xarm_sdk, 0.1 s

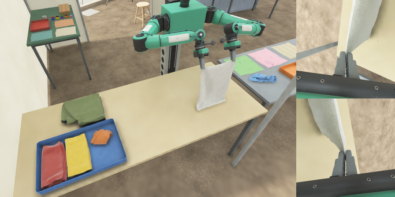R 616 -133 1150, 53 0 -85, 85 1 53, 4. L 610 116 1149, 53 0 -85, -85 0 -53, 4. Base. Camera 1423 -798 1870, -66 23 -72, 34 94 -2
right.set_servo_cartesian([615.6, -133.1, 1149.9, 147.9, 0.1, 90.4])
right.set_gripper_position(29)
left.set_servo_cartesian([610.3, 115.6, 1148.5, -148.2, 0.0, -89.8])
left.set_gripper_position(30)
base.move(0.0, 0.0, 0.0)

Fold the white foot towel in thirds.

right.set_servo_cartesian([581.2, -134.2, 1120.2, 147.9, 0.1, 90.4])
right.set_gripper_position(0)
left.set_servo_cartesian([575.9, 114.5, 1119.8, -148.3, 0.0, -89.4])
left.set_gripper_position(0)
base.move(0.0, 0.1, 0.0)
